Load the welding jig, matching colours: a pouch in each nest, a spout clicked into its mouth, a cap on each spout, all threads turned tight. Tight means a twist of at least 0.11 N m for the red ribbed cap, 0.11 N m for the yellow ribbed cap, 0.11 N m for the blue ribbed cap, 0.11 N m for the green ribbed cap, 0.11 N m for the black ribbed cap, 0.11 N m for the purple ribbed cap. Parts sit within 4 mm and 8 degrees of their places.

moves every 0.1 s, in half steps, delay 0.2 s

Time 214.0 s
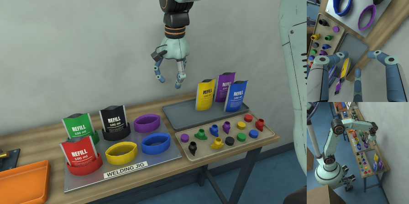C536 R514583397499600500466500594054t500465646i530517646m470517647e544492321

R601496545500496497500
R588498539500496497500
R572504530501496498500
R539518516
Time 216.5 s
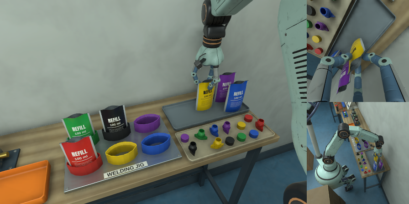C536 R546597411500600500462500592027t500476647i518511647m483510647e551497333

hold
R500498500i497495498
R498482499
R495464496
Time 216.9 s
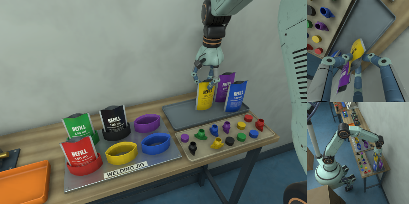C536 R546597411500600500462500592024t500478646i516510646m484510646e551497333

R479464484500502500500
R459474467
R438480452m501496499
R425482440498502499500
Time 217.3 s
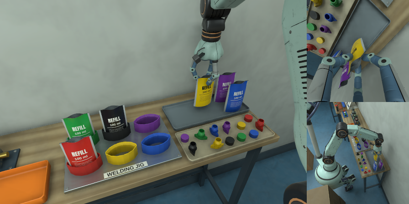C536 R545591409500600500462500593023t500478646i516510646m485509646e551495330

R420482436
R420484436499502502500
R419484435499502502500
R417484436500504500500t500506498i498495499
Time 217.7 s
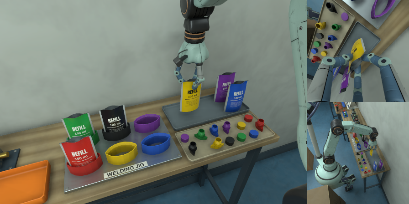C536 R527587396501600500463500593023t500478646i516509646m484509646e547491320

R417484436
R420484436499502502500
R420488436
R419490438499502502500
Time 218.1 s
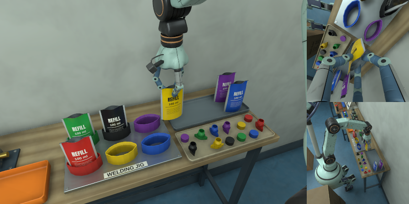C536 R512584383501600501465500594022t500479646i516509646m484509646e545488311

R419492435
R417492434499502502500
R417492434499504502500
R419494438
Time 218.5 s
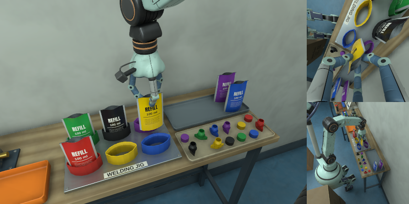C536 R492581367501600500467500594022t500479646i516509646m484508646e544486307

R427496444499502502500
R435498449499502502500
R459508467
R480518483
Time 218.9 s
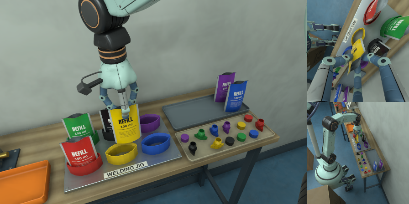C536 R477580356501600500469500595022t500479646i516509646m484508646e540487305

R494514495
R498506499
hold
hold
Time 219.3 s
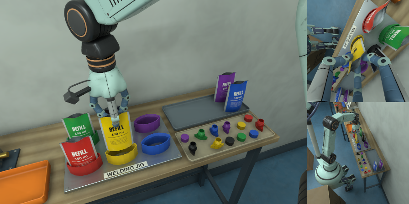C536 R471583351500600500469500595022t500479646i516509646m484508646e537488306

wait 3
R502506501
R500512503498498499500
R499520502
R500528500
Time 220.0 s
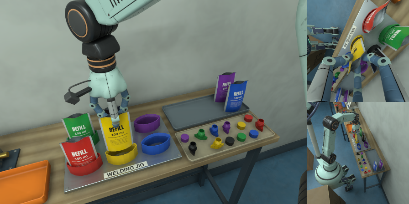C536 R471583351500600500469500595022t500479646i516509646m484508646e537488306

R501540498
R500546500
R500538500
R500524500
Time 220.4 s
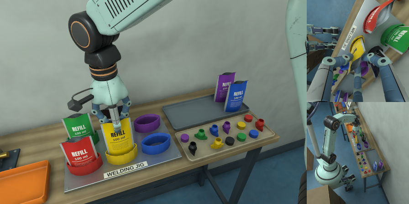C536 R471589351501600499468501595022t500479646i516509646m484508646e535489308

hold
hold
R500500500
hold
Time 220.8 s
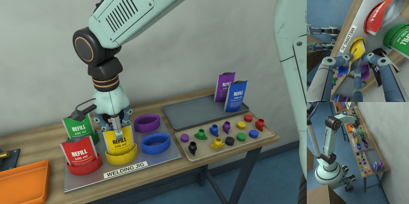C536 R471595351501600499468501595022t500479646i516509646m484508646e533491309

Rt500505498i499497499m500498500
Rt500502500i500499500m500499500
R500502500t500499500i501501500m499501500
R500500500t500497500i503502500m497502500
R500496500t500495500i505502500m495502500
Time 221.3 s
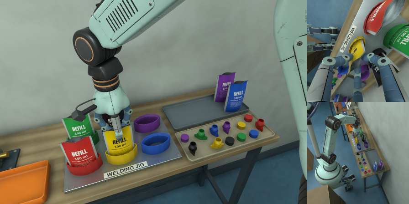C536 R471595351500600499468501595023t500478647i516509646m484509646e533491309

R500476500t500485499i514508500m487507500
R504458501t500489500
R524454513m491506500
R546462527
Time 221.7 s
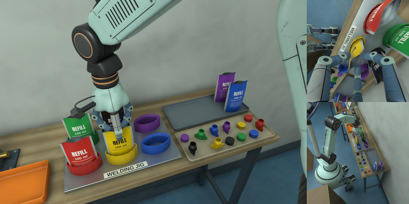C536 R471593351500600499468501595036t500471647i522512646m479512646e534490309

R569476539500502500500
R587488546
R593494549
R593496549
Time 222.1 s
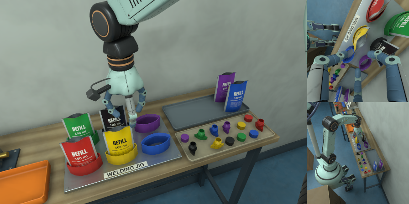C536 R483585358500600499469501595055t500465647i531518646m470517646e540487306

R594496550
R593496549
R594496550501502498500
R591498550
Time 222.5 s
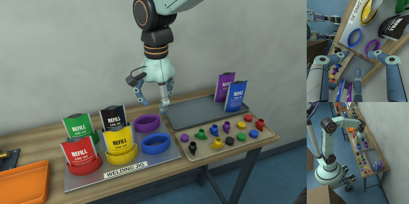C536 R503584368500600499469501595055t500465647i531518646m470517646e547485304

R593498552
R593496549
R593496549
R596498551
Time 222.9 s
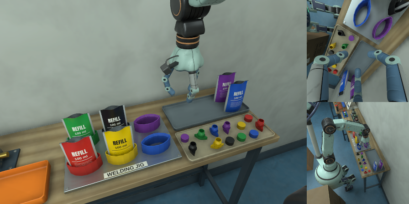C536 R521583378499600499470500595055t500465647i531518646m470517646e549485305

R594498553501502498500
R593498552
R593496549
R593498549
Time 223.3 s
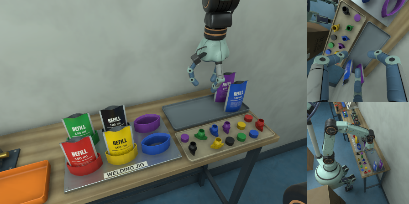C536 R541583388499600499470500596055t500465647i531518646m470518646e551486310

R593498552
R590498549
R575502541501502498500
R559506530
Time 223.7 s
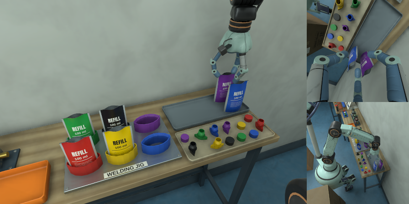C536 R564582401500600499471500596055t500465647i531518646m470518646e555489319

R531518516
R510528506
R500522500
hold
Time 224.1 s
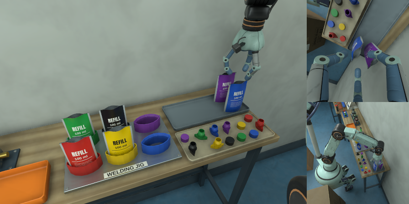C536 R575584406500600500471500596055t500465647i531518646m470518646e559492326

hold
hold
hold
R498522499t500505500i496498500m503498500
R498542499
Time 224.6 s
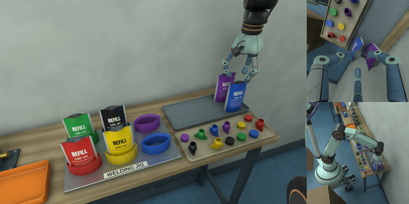C536 R574586406500600500471500596055t500465647i531518646m470518646e559493327

R500546500500502500500t500505500m503498501
R500538500t500505500i497498501m503498501
R500526500t500505500i497498500m504498500
R500516500t500505500i496498500m505497500
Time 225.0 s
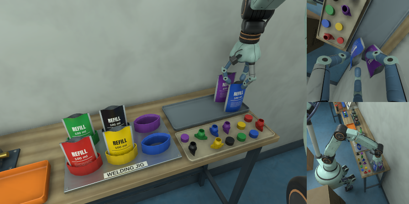C536 R574594406500600500472500596046t500470647i527516646m472516647e559494329

Rt500505500i496498500m505497500
Rt500505500i496498500m505498500
Rt500505500i496498500m505497500
R500500500t500505500i496498500m505497500
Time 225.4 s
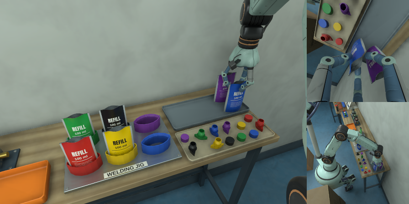C536 R574597406500600500472500596035t500477647i523513646m478513647e559495331

Rt500501500i499499500m501499500
Rt500504498i496497498m505497497
Rt500506497i494495497m507495496
hold
Rt500507498i494496498
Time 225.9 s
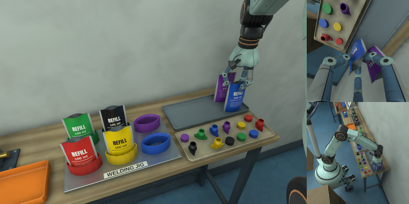C536 R574597406500600500472500596029t500479647i520512647m481512647e559495331

Ri495496498
R500496500
R498480499
R494464498
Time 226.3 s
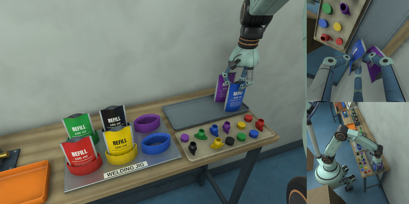C536 R574597406500600500472500596025t500480647i518512646m483511646e559495331

R473466485
R450476470
R427482456500498500500t500506497i497495498m504495498
R415484448
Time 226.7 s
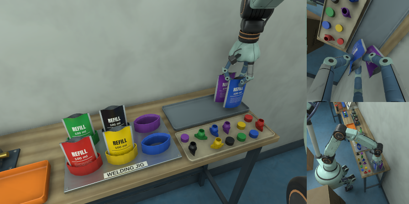C536 R572592405500600500472500596025t500481647i518511646m483511646e558493327

R409484443
R408486441
R405486442
R407486443499498502500
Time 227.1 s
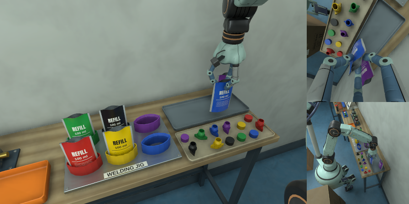C536 R555588394501600501471500596024t500481646i518510646m483510646e553488316

R407486443
R408486444m502495499
R407486443
R407486443
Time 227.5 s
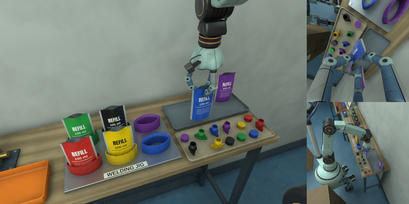C536 R534585381501600501471499596024t500481646i518510645m483510646e551485305

R407486443499498502500
R408486444i498497499m503496498
R411488447
R425492456
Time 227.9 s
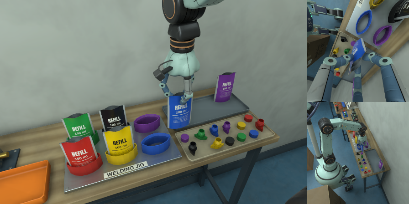C536 R514582369501600501470500595024t500481646i518510645m483510646e551483299

R448506468
R476518485
R493514496
hold
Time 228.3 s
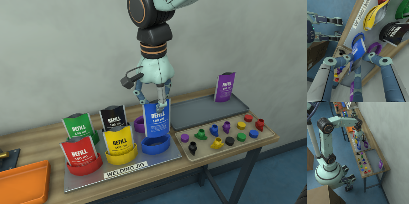C536 R498581359501600501470500595023t500481646i518510645m483509646e550483299

R500500500
hold
hold
hold
hold
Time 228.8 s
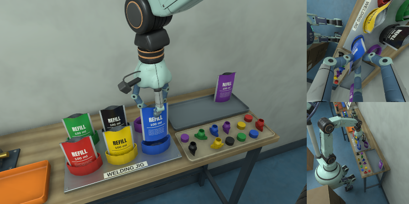C536 R497583358500600500470500595023t500481646i518510645m483509646e549484300

R500506503497498500500
R500514503497496500500t500506497i499496499m502496499
R500522503
R500530500
R500540500
R500546500
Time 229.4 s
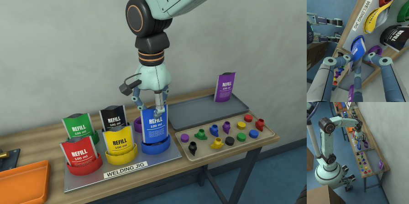C536 R497585359500600499468501595024t500481646i518510645m483510646e548484301

R501538498
R501524498
hold
R500502500
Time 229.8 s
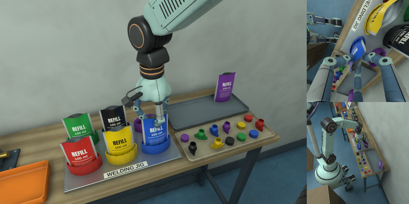C536 R497593359500600499468501595023t500481646i518510645m483509646e545485304

hold
hold
R500502500t500503499i499498500m501498499
Rt500499500i499500500m501500500
Rt500498500i502501500m498501500
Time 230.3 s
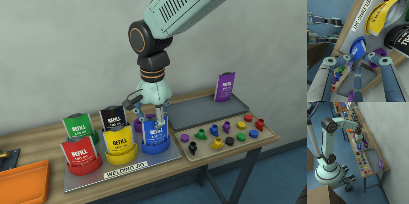C536 R498595359500600499468501595024t500481646i518510645m483509646e545486305

R500494500t500496500i504502500m496502500
R499476502t500489500i510506500m489506500
R503458505t500486500i511507500m488507500
R520452517t500490500i508505500
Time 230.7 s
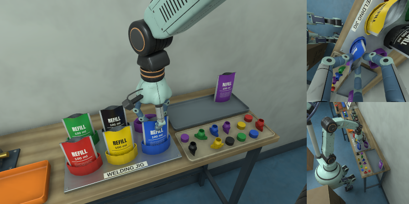C536 R498595359500600499468501595030t500477646i521511646m480511646e545486305

R539458534i504502500
R559470554i502501501
R574480567500502500500
R579490571
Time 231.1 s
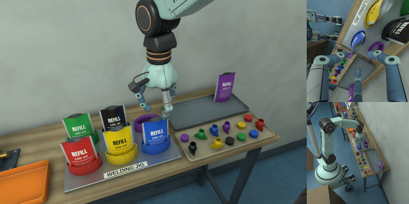C536 R503585364500600499468501595053t500465646i530517646m470517646e548484302

R580496572501502498500
R579498571501504498500
R579498571
R582498571501502498500
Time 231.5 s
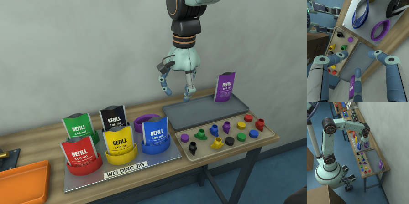C536 R520583379499600499470501595055t500465646i531518647m470518646e549485305

R582500571501502498500
R580500572
R580498572501502498500
R580498572
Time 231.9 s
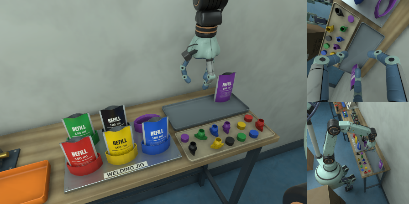C536 R538582395499600499471501596055t500465646i531518647m470518646e550488314

R580500572501502498500
R580500572503504497500
R577500570
R565502559501502498500
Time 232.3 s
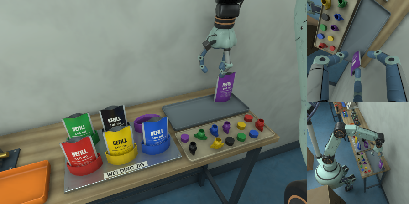C536 R555582410499600499473501596055t500465646i531518647m470518646e553493327

R551508545
R527520524
R509528508
R502520501
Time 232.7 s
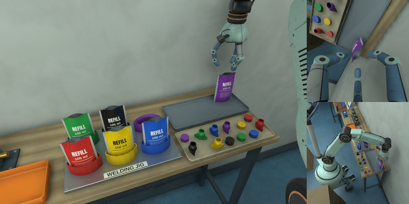C536 R568583422500600499474501597055t500465646i531518647m470518646e559500338

R500508500
hold
hold
hold
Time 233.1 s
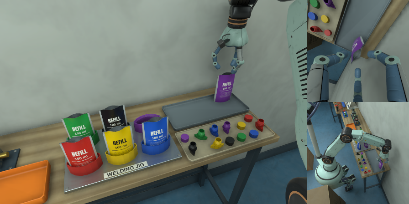C536 R569586422500600500474500597055t500465646i531518647m470518646e559501340

R498522499500502500500t500504501i495497500m503498501
R498544499
R500546500t500505500m504498500
R500538500t500506500i495497500m505497500
R500526500t500506500i495497500m505497500
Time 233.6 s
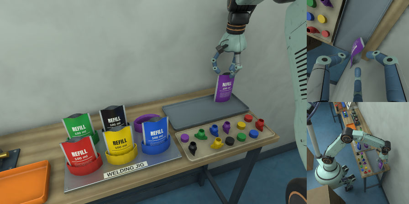C536 R569591422500600500475500597049t500468647i528516647m471516647e559502341

R500516500t500506500m504498500
Rt500506500i495497500m505497500
R500502500t500506500i495497500m505497500
Rt500506500i495497500m505497500
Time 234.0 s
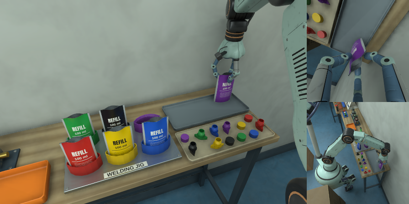C536 R569597422500600500475500597035t500476647i522513647m477513647e559504342

Rt500503499i497499499m502499499
Rt500506497i494496497m506496497
Ri493495496m507495496
Rt500508497i493494497m507495497
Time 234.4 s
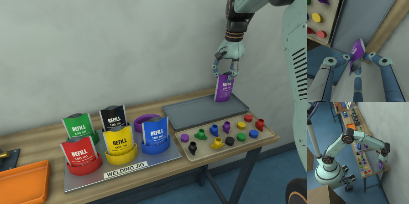C536 R569597422500600500475500597029t500479647i519512647m480512647e559504342

hold
Rm504496498
hold
R500496500
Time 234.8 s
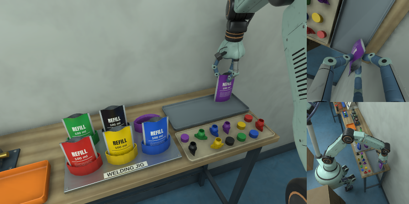C536 R569597422500600500475500597025t500480647i517511646m483511646e559504342

R500480500
R494464498
R475466486i496494498m503495499
R450476475500498500500
